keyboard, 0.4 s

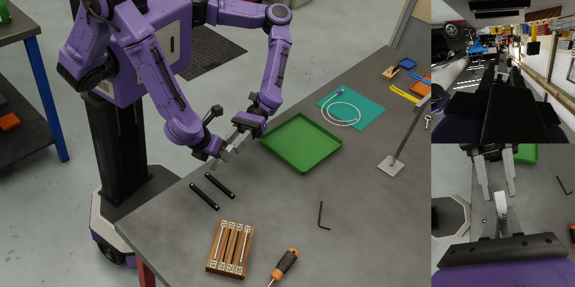R 73 840 798, 52 79 31, 77 -28 -58, 19. L 100 837 835, -56 18 -81, 76 -28 -59, 35. Camera 965, 5 70 71, 100 -6 0

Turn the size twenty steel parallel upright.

R> x19
